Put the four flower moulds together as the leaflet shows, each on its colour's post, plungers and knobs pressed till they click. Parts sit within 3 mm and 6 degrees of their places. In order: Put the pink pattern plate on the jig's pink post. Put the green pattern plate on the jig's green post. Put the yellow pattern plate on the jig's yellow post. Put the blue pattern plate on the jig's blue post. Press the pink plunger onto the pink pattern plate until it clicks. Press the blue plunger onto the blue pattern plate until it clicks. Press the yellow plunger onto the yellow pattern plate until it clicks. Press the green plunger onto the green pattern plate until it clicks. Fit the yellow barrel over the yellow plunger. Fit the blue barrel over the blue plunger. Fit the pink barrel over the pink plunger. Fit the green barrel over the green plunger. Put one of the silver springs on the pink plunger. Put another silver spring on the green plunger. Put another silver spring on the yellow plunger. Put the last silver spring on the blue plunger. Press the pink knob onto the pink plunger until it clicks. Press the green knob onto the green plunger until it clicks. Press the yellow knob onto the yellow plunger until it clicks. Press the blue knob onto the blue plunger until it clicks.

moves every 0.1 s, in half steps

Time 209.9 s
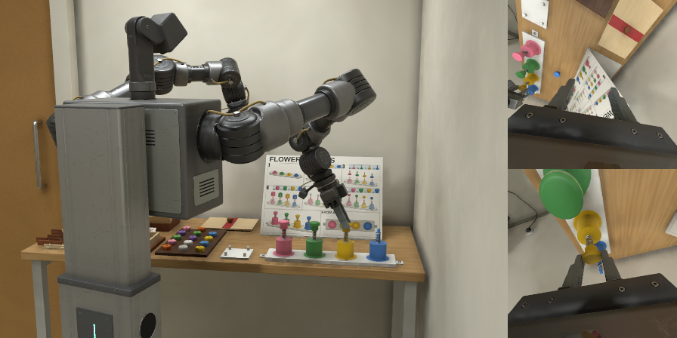C510 R566616665545589490524499597032e563515637 L493569743525597501496500600063e422502712

hold
R502514498
R500498500
R500494500
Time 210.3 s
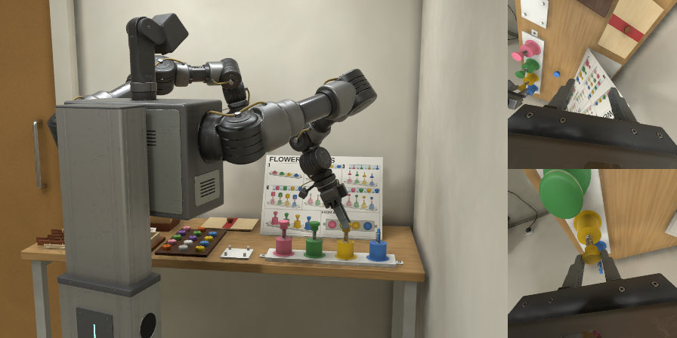C510 R566616666544589490524499597032e563514637 L494570743525597501496500600063e422502711

hold
hold
hold
hold
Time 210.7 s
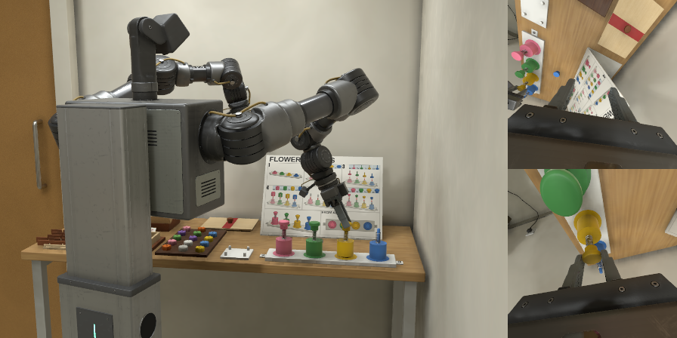C510 R566615665543590490524499597032e564514636 L494570743525597501496500600063e422502711

R500500500500500502500
hold
hold
hold
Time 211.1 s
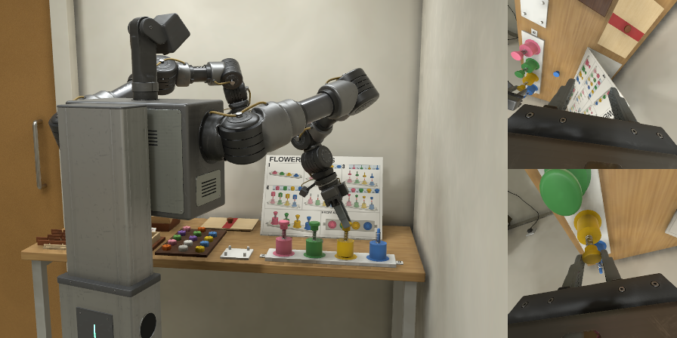C510 R566615666543590490524500597032e564514636 L494570744525597501496500600063e422502711

hold
hold
R500504500
R500506500500500500515
hold
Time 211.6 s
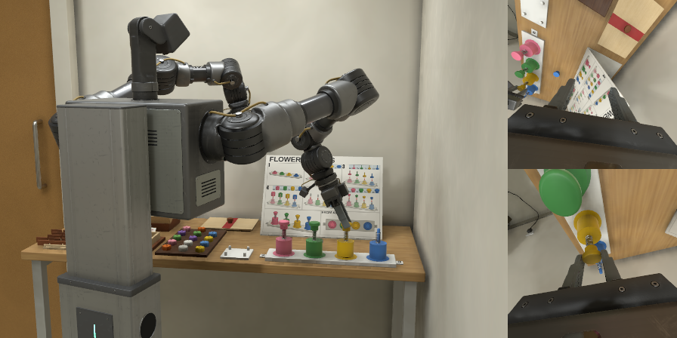C510 R566615666543590490524500597032e564514636 L494570744525597501496500600063e422502711

R498502498
hold
hold
R500500500
hold
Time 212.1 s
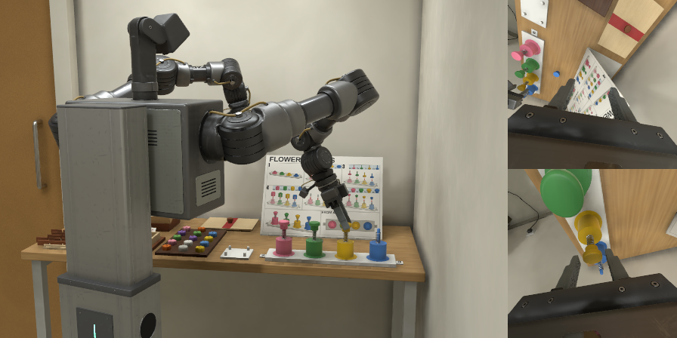C510 R566616665543590490524500597047e564514636 L494570744525597501496500600063e422502711

hold
R498470502500502502505
R494444509501506506500
R479436539503516513500e486456497
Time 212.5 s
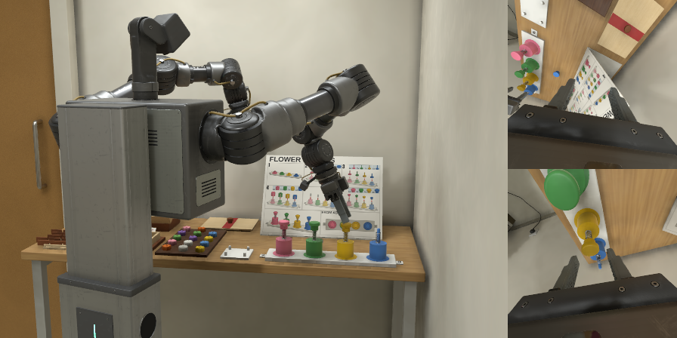C510 R566611666541591489526500597052e564511634 L494570744525597501496500600063e422502711

R463454570506526520500e475476521
R451476596509532522500e464494543
R449494606511534523500
R450518602511534523500
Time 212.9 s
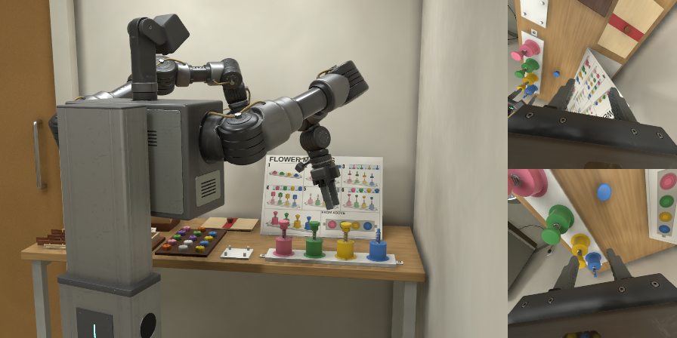C510 R556605685523596488547500588052e558509641 L494570744525597501496500600063e422502711

R453540594513534523500
R461568576514534521500
R471588559516534520500
R479602539517532518500
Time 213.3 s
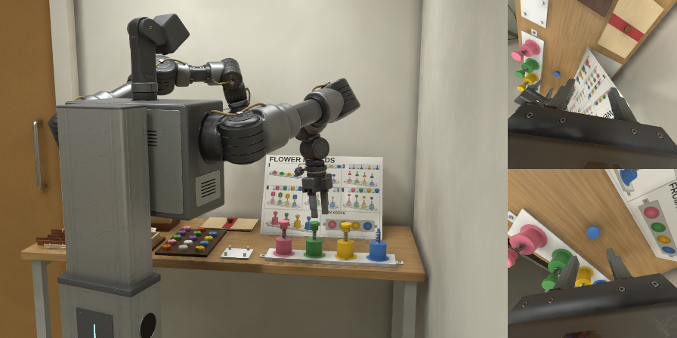C510 R549618699507600493566501575052e554520649 L494570744525597501496500600063e422502711

R489598522517528516500
R496578507512520511500
R500552502509512506500
R498526500
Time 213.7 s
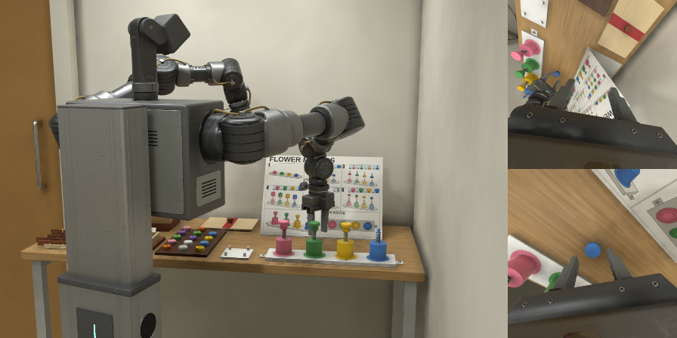C510 R548632701500600500575501567052e557532648 L494570743525597501496500600063e422502711

hold
hold
hold
hold
hold
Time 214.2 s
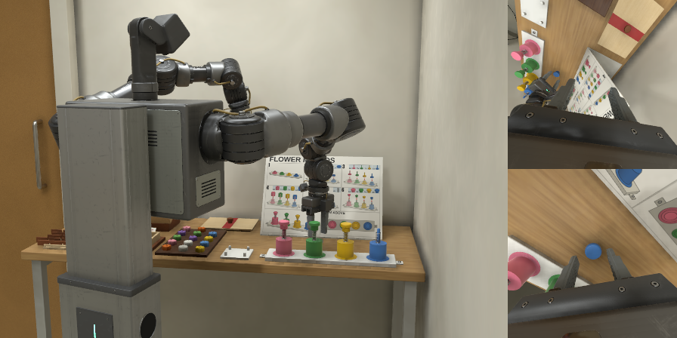C510 R548633701500600500575500567052e558533648 L494570744525597501496500600063e422502711

R502518500
R503534503
R502540500
R502530502500500500468
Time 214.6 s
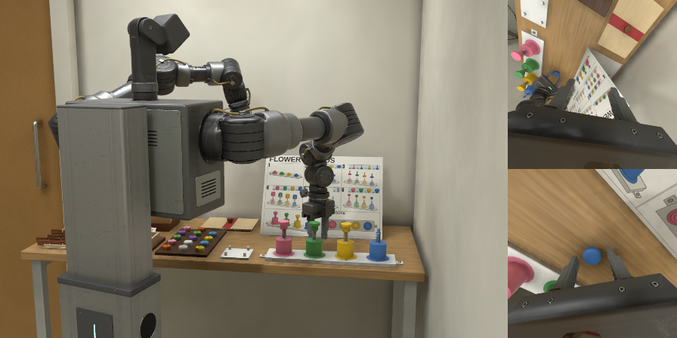C510 R548638701500600500575500567052e557537649 L494570744525597501496500600063e422502711

R500520500
R500510500
R498504500
hold
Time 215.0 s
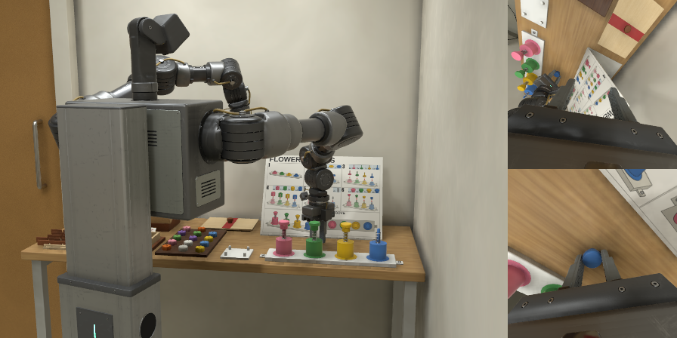C510 R548640701500600500575500567032e557539649 L494570743525597501496500600063e422502711

hold
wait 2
R500472498
R503438497500502500500
R510402494500506498500
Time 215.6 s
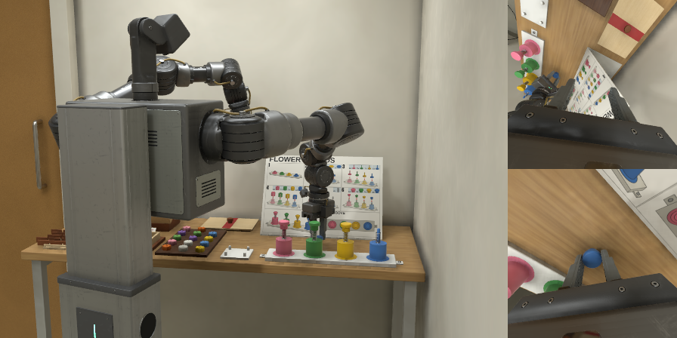C510 R548635701500600500575500566032e558535648 L494570744525597501496501600063e422502711

R516392483498508500500
R529392467498510500500
R545402454500510500500e533430444
R560424439500510500500
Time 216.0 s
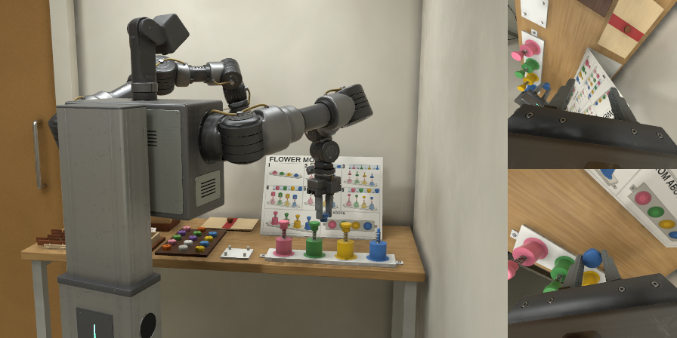C510 R553615696501600500579499562032e563522640 L494570744525597501496500600063e422502711

R573446428500508502500
R581470417498508502500
R584484416498510500500
R583496418500510500500
